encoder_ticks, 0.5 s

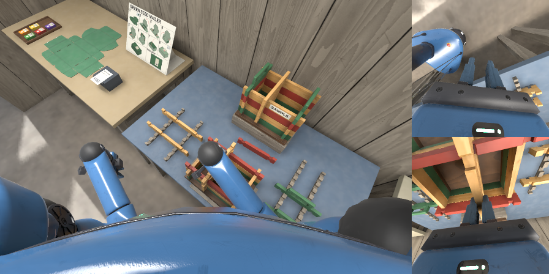R joints -41 -6 119 -19 -109 73, 365 -56 199, 24 -19 -95, 63 78 0, 14. L joints 33 -7 107 0 -100 -111, 345 384 118, 0 0 -100, 98 21 0, 28. Torso joints 800. Base. Head 0 62. Camera 94 -1 927, 47 0 -88, 0 -100 0
1580,1985,3402,1836,804,2882,14,2420,1973,3267,2049,905,789,28,800,0,0,2048,2049,2754

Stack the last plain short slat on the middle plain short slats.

1579,1985,3397,1836,809,2884,0,2419,1972,3267,2050,905,789,28,800,0,0,2048,2049,2754
